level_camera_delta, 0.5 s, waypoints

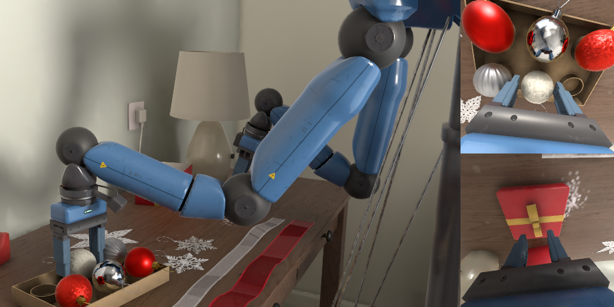R 35 370 1449, -32 94 9, -28 0 -96, 40. L -272 422 953, 0 100 0, -57 0 -82, 69. Camera 468, 1 21 98, 100 -3 0

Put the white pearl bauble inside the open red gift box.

R500500500 L500500500500500500488
